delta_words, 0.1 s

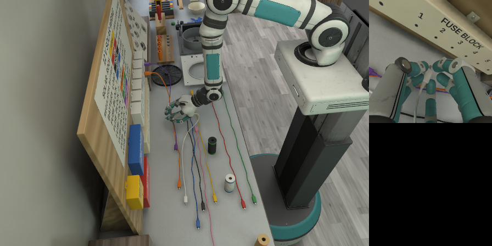R -114 940 851, -79 61 4, 23 24 94, 23, tips 0 -19 147, 18 -6 146, 11 15 147, -11 17 147, -19 -7 147. Base. Camera 1059, -4 76 65, 100 5 0

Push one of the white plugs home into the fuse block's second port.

R left 31 down 7 near 3 ccw 5 close 15t500500500i500500500m500500500r498486495l506513495
